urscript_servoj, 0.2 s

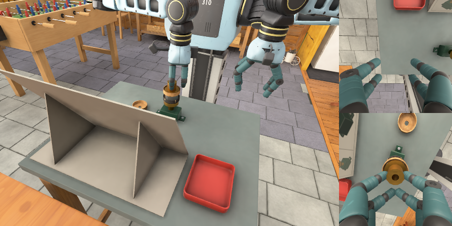R joints 98 7 -91 93 -81 89 62, 396 59 142, -1 0 -100, -91 -40 1, 25, tips 19 -21 131, 19 20 131, -19 6 126, -19 -7 127. L joints 124 74 -110 124 -75 96 -35, 380 283 189, 0 0 -100, 11 -99 0, 57, tips 19 37 131, 19 -37 131, -19 -37 131, -19 36 131. Torso joints 656. Base. Camera 900 278 458, -70 -34 -63, -46 89 3
servoj([1.7175, 0.1273, -1.5955, 1.6213, -1.4208, 1.5580, 1.0758]) # right
rq_move(199) # right
set_thumb([0.019, -0.021, 0.131]) # right
set_index([0.019, 0.020, 0.131]) # right
set_middle([-0.019, 0.006, 0.126]) # right
set_ring([-0.019, -0.007, 0.127]) # right
servoj([2.1618, 1.2938, -1.9142, 2.1650, -1.3120, 1.6711, -0.6076]) # left
rq_move(125) # left
set_thumb([0.019, 0.037, 0.131]) # left
set_index([0.019, -0.037, 0.131]) # left
set_middle([-0.019, -0.037, 0.131]) # left
set_ring([-0.019, 0.036, 0.131]) # left
set_torso([0.656])
set_base([0.000, 0.000, 0.0000])

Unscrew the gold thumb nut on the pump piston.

servoj([1.6967, 0.1551, -1.5705, 1.6776, -1.4418, 1.5830, 0.4443]) # right
rq_move(233) # right
set_thumb([0.019, -0.010, 0.127]) # right
set_index([0.019, 0.004, 0.125]) # right
set_middle([-0.019, 0.004, 0.125]) # right
set_ring([-0.019, -0.005, 0.126]) # right
servoj([2.1619, 1.2948, -1.9141, 2.1659, -1.3126, 1.6711, -0.6076]) # left
set_thumb([0.019, 0.036, 0.131]) # left
set_ring([-0.019, 0.037, 0.131]) # left
